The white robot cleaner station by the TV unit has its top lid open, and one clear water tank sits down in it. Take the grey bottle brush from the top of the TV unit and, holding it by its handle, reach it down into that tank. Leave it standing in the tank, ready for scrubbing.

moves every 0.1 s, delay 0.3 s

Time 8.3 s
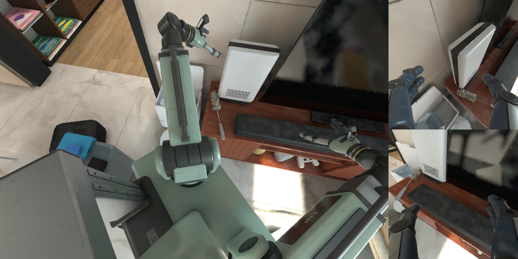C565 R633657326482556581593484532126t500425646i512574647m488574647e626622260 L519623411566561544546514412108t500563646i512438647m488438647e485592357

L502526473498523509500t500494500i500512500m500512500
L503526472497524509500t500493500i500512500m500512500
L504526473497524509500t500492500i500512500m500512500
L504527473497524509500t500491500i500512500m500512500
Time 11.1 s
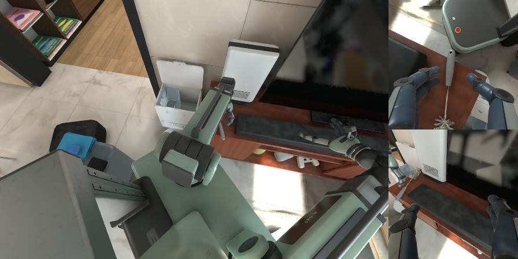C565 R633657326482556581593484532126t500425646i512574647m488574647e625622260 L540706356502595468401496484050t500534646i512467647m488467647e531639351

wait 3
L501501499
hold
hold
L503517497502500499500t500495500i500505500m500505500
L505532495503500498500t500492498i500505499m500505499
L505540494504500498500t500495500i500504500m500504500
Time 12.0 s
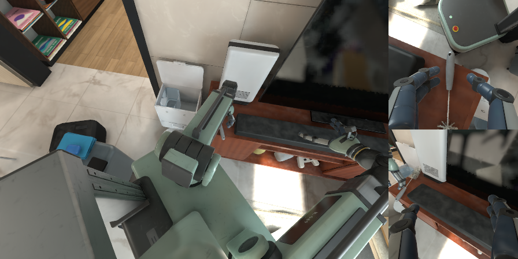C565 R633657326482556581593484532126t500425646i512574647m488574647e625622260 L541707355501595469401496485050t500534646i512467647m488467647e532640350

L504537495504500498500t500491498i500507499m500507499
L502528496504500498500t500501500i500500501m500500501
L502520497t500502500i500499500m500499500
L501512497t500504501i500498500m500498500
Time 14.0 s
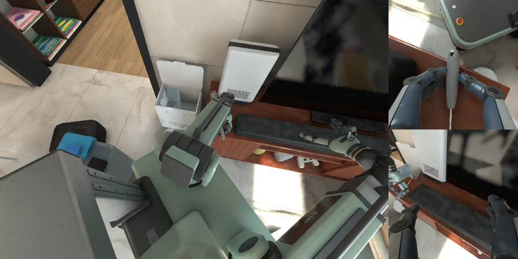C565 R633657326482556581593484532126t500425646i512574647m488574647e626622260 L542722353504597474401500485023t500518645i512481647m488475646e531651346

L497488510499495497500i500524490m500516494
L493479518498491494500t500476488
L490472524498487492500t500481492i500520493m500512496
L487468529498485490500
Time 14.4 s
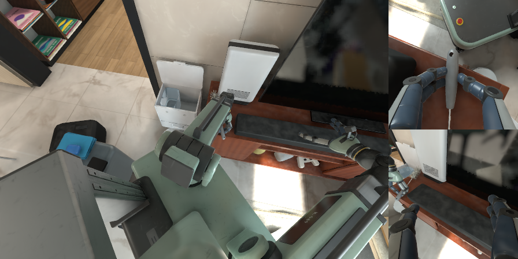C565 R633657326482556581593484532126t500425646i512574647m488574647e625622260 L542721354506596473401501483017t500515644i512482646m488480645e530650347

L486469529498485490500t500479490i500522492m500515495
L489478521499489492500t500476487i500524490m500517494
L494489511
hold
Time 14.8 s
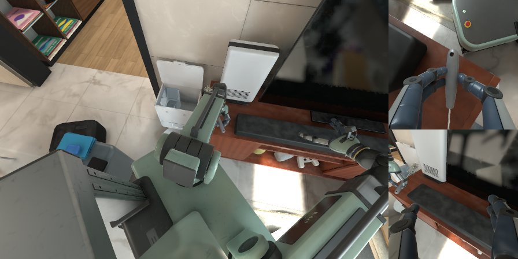C565 R633657326482556581593484532126t500425646i512574647m488574647e626622260 L538711363520594473406511468017t500515644i512482646m488480645e521643354

Lt500476488
hold
hold
L498498504500497498500
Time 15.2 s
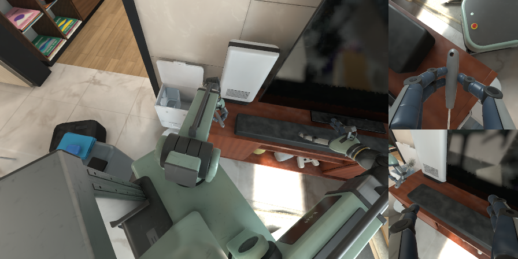C565 R633657326482556581593484532126t500425646i512574647m488574647e626622260 L537708366525593474408514463017t500515644i512482646m488480645e517642356

L494496510501493495500
L488492518501488492500
L484489524502484489500
L481487527502481487500
L480487529502480486500
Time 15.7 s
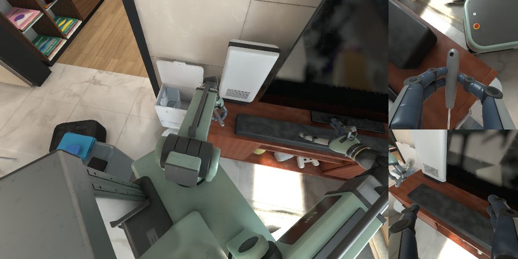C565 R633657326482556581593484532126t500425646i512574647m488574647e625622260 L535707369531592476411518457017t500515644i512482646m488480645e513641357

L480487529502480486500
L480487528502481486500
L479487528502481485500
L479488528502481485500
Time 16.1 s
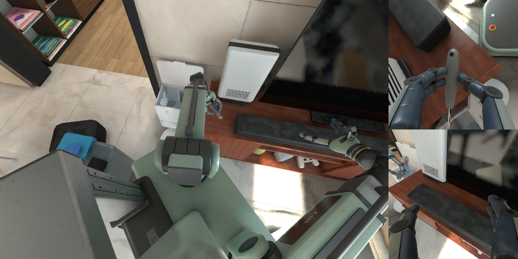C565 R633657326482556581593484532126t500425646i512574647m488574647e626622260 L529702378549586486427532440017t500515644i512482646m488480645e500640360

L479489528502481485500
L478489527502481485500
L478488527502481485500
L478488526502481485500
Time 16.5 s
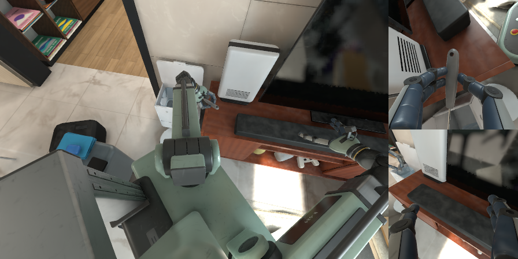C565 R633657326482556581593484532126t500425646i512574647m488574647e626622260 L522698388564576500448544427017t500515644i512482646m488480645e488641362

L478488526502481485500
L477489526502481485500
L477489526502481485500
L477489527502481485500
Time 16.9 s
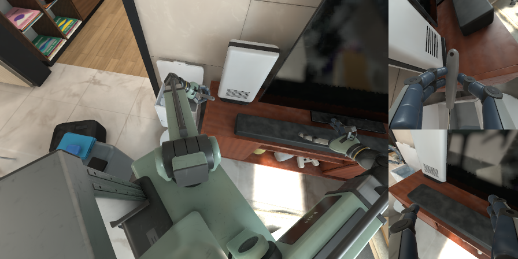C565 R633657326482556581593484532126t500425646i512574647m488574647e626622260 L515693397575564516473552419017t500515644i512482646m488480645e477644362

L477488526502481485500
L476488526502481485500
L475489525502481485500
L475488526503481484500
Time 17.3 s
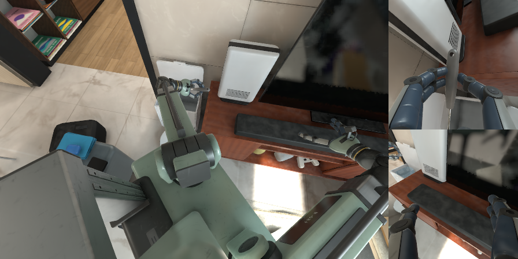C565 R633657326482556581593484532126t500425646i512574647m488574647e626622260 L508689407580550534500556417017t500515644i512482646m488480645e469647361

L475488526503481484500
L474488526502481484500
L473488525502481484500
L472488525502481484500
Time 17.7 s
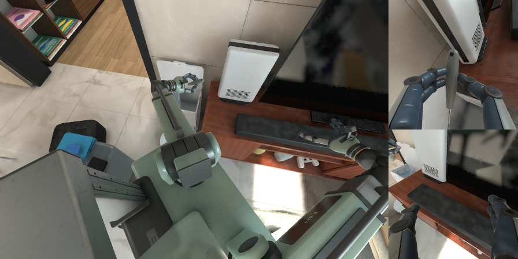C565 R634657326482556581593484532126t500425646i512574647m488574647e626622260 L499684416578535552528556422017t500515644i512482646m488480645e463652360

L472487525502482485500
L472487525502482485500
L471487525502482484500
L471488525502481484500t500477489i500524489m500517493
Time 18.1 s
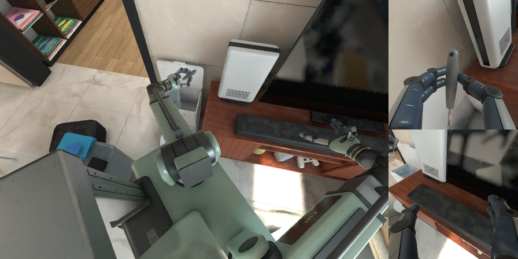C565 R634657326482556581593484532126t500425646i512574647m488574647e626622260 L490680425570520568553550431017t500515644i512482646m488480645e459655360

L471488525502481484500
L471488525502482484500
L470489524502482483500
L470491524502482483500
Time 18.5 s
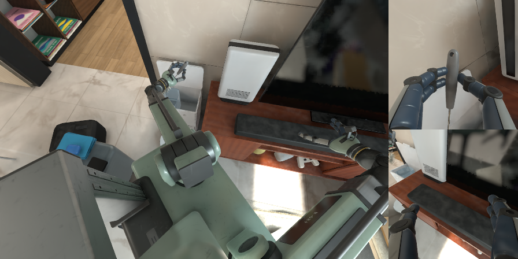C565 R634657326482556581593484532126t500425646i512574647m488574647e626622260 L480675434557507582574539445017t500515644i512482646m488481645e457658361

L470493524502482483500
L470495523502482483500
L469498523502483483500
L469500522502484483500
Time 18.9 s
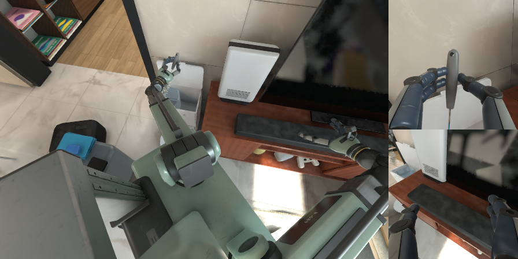C565 R634657326482556581593484532126t500425646i512574647m488574647e626622260 L469671442540496592590524463017t500515644i512482646m488481645e457661364

L474503520501486485500
L480504515501489488500
L488504509500493492500
Lt500482492i500520492m500512496
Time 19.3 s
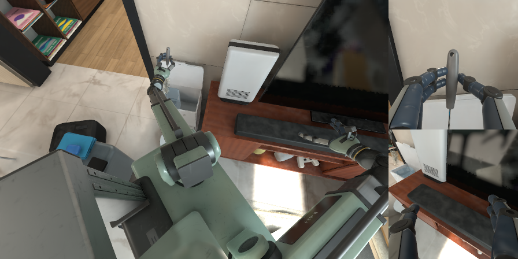C565 R634657326482556581593484532126t500425646i512574647m488574647e626622260 L458671450521488597598506480017t500515644i512482646m488481645e457665368

Lt500485494i500518493m500510497
L501500500500499500500
L501500499t500484493
hold
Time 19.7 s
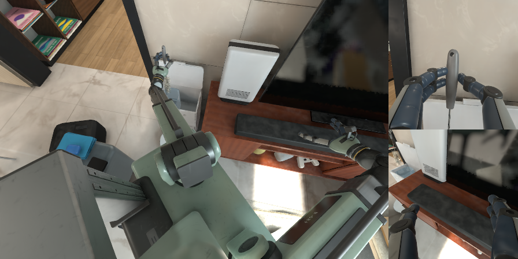C565 R634657326482556581593484532126t500425646i512574647m488574647e626622260 L455672453514487598599499486017t500516645i512482646m488481645e457666370

hold
R500503499 L501502500
R500507499e493503510 L501506500e494514510
R501513500e493509510 L501512500e494520510
R501521500e494516510 L501519499e493527510
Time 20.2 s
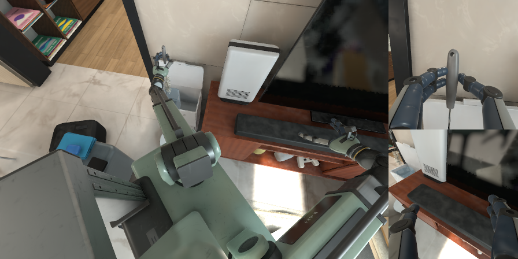C565 R634657326482556581593484532126t500425646i512574647m488574647e626622260 L455672452513487598599500486018t500516645i512482646m488481645e458666370

R501527500e494523510 L501526499e493533510
R501533499e494528509 L501532499e493539510
R501535499e494530509 L500534500e493541510
R501532499e494527509 L500531500e493538510
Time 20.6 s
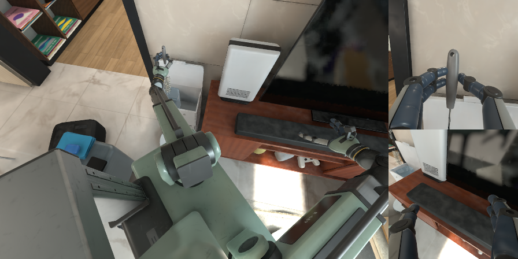C565 R633659326482556581593484532126t500425646i512574647m488574647e626626260 L455674453513487598599500486018t500516645i512482646m488481645e458669370

R501528499e494523509 L500527499e494534510
R501527499e494523509 L501526499e494533509
R501528499e494524509 L501527499e494535509
R501530499e494526509 L501529500e494537509
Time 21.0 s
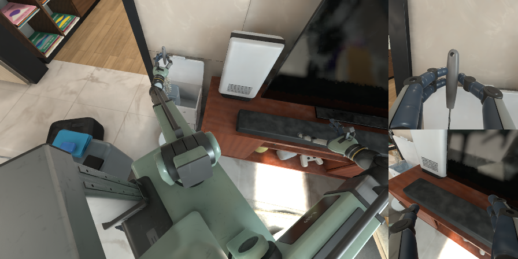C566 R635656318481556581593484532126t500425646i512574647m488574647e627622252 L456671444513487598599500487018t500516645i512482646m488481645e459666362

R500531500e494527509 L501529500e494537509
R500532500e494527509 L501530500e494538509
R500532500e494527509 L501530499e494538509
R501531499e495527508 L501530499e495538508
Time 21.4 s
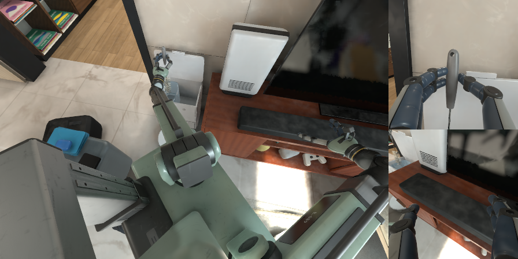C565 R637657325481556581593484532126t500425646i512574647m488574647e629623259 L458672451513487598599500487018t500516645i512482646m488481645e461667369

R501531499e495527508 L501530499e495538508
R501531499e495526508 L500530500e494537509
R501528499e495524508 L500527500e494535509
R501525499e495522508 L500524500e495532508
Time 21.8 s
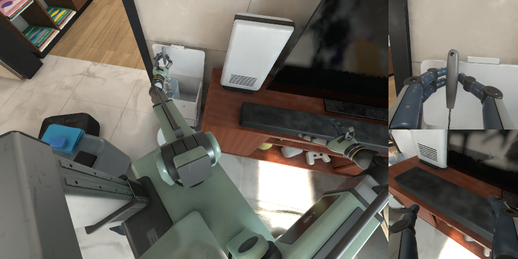C565 R640660322482556581593484532126t500425646i512574647m488574647e632626256 L462675448513487598599500487018t500516645i512482646m488481645e464670366

R501521499e495518508 L501520499e495528507
R501515499 L501513499
hold
hold
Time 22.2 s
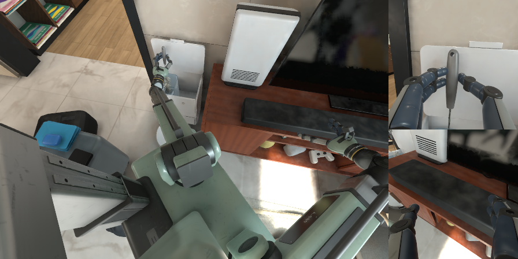C565 R634659324481556581593484532126t500425646i512574647m488574647e626625259 L455674450513487598599500487018t500516645i512482646m488481645e458669368

hold
hold
hold
L501519504495500501500
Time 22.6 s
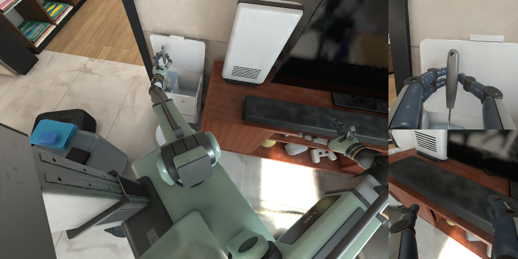C565 R636651323482556581593484532126t500425646i512574647m488574647e628616258 L458666450513487598599500487018t500516645i512482646m488481645e460660368

L502536508490500503500
L502547511487500504500
L502547511486500504500t500481491i500520492m500513495
L502541510487500503500t500479490i500522491m500515494
L502535508489500503500t500476488i500524489m500517493
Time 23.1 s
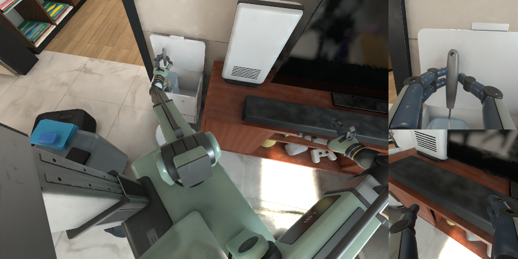C565 R636651324482556581593484532126t500425646i512574647m488574647e628616258 L458675452514495599599501487018t500516645i512482646m488481645e460664370

L502527506492500502500
L501519504495500502500t500475488
L501511502497500501500t500478490i500522491m500515495
Lt500483493i500518493m500511497
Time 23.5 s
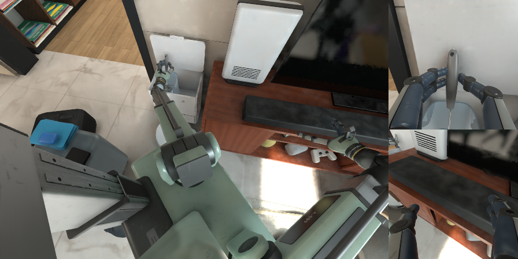C565 R636651323482556581593484532126t500425646i512574647m488574647e628616258 L458687455514508599599502486017t500516645i512483646m488481645e460668373

hold
hold
Lm500511496
hold
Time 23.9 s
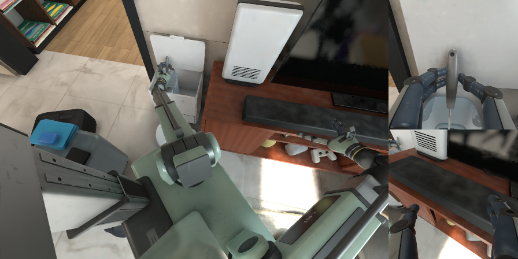C565 R636651323482556581593484532126t500425646i512574647m488574647e628616258 L458690456513511599599503486017t500516645i512483646m488481645e460669374

Lt500491497i500509497m500506498
Lt500499500i500501500m500500501
Lt500502500i500498500m500498500
Lt500504500i500496500m500496500
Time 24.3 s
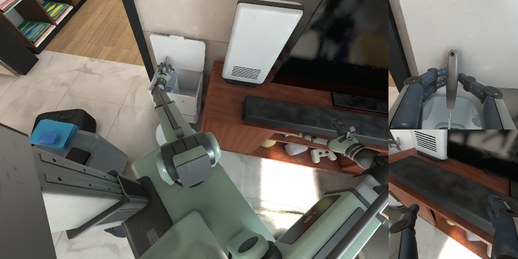C565 R636651323482556581593484532126t500425646i512574647m488574647e628616258 L458690456513511598599503486018t500517645i512483646m488481645e460669374

Lt500512500i500490500m500489500
Lt500513500i500488500m500489501
Lt500509500i500492500m500494501
Li500497500m500499500
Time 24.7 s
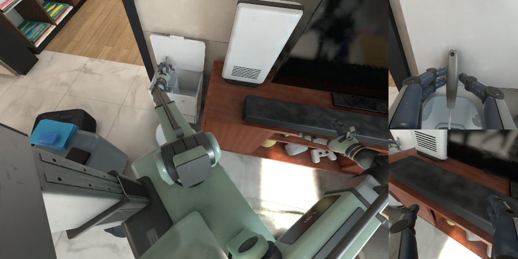C565 R636651323482556581593484532126t500425646i512574647m488574647e628616258 L458690456513511599599503486027t500522646i512478646m488477646e460669374

L500500494t500510500i500490500m500491500
L498498483t500521500i500479500m500479500
L496494468t500532500i500469500m500469500
L494487452t500536500i500467501m500467501
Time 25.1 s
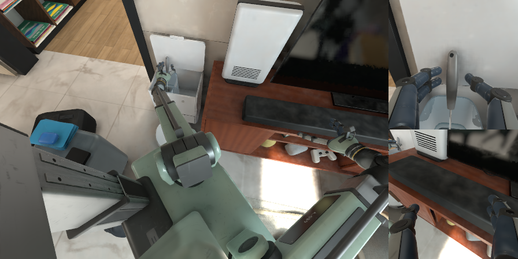C565 R636651323482556581593484532126t500425646i512574647m488574647e628616258 L458690456513511599599503486046t500532646i512469646m488469646e460669374

L493479443t500524500i500478501m500478501
L492470441i500487499m500487499
L493467448t500505499i500493499m500493499
R500501500 L495468460500500500500m500496499
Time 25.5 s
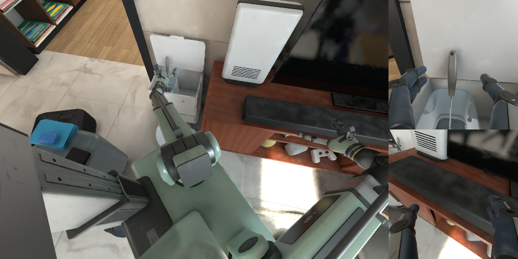C565 R636651323482556581593484532126t500425646i512574647m488574647e628616258 L457686442513511599599503486121t500571647i512433648m488433648e459665361

L497475474t500501499
L499485486
hold
hold
